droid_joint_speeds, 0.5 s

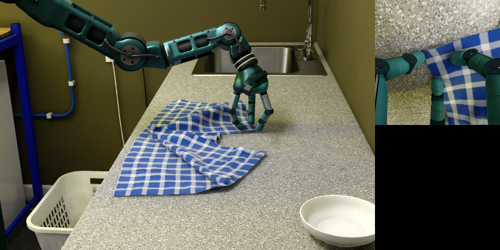R joints 33 50 54 -28 -75 -135, 552 -369 929, 0 -1 -100, -21 98 -1, 39, tips 0 -28 153, 24 14 152, -24 14 152. Torso joints 691. Camera -425 -1362 1432, 57 75 -34, 79 -62 -3

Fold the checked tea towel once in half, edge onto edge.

[0.00, -0.01, -0.01, 0.00, 0.03, 0.02, 0.74, 0.000, 0.003, 0.000, -0.003, -0.002, 0.001, 0.000, 0.000, 0.000, 0.000]
